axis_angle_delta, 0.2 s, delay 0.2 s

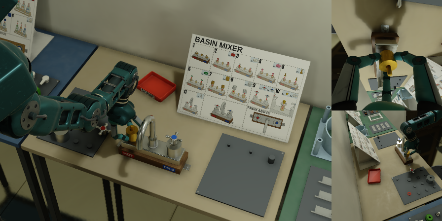R 539 57 92, 19 -20 -96, 94 -24 23, 36, tips 0 -26 152, 24 14 152, -23 13 152. Base. Camera -326 -645 1383, 57 37 -73, 55 -84 0

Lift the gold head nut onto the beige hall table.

position: 0.0 0.0 0.5; rotation: -0.02 0.01 1.00 10.3; gripper: 2.1; thumb: 0.0 1.5 -0.6; index: -2.0 -1.1 -0.9; middle: 2.0 -1.1 -1.0
base: 0.0 0.0 0.0
